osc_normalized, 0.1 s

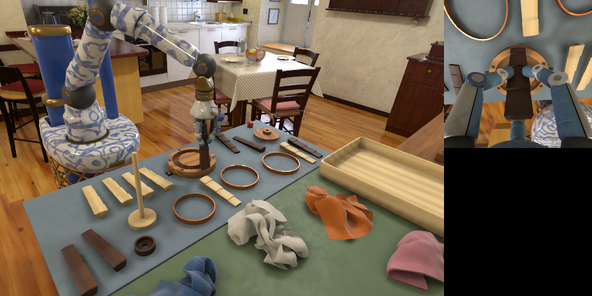R 471 263 143, 1 0 -100, -55 -83 0, 16, tips 0 -16 147, 15 8 147, -13 8 148. Base. Camera 1155 -274 598, -65 59 -49, 66 75 4

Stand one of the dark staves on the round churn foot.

[-0.010, 0.004, 0.011, 0.000, 0.031, 0.006, 0.98, 0.000, 0.000, 0.000, 0.000, 0.000, 0.000, 0.000, 0.000, 0.000, 0.000, 0.000, 0.000]
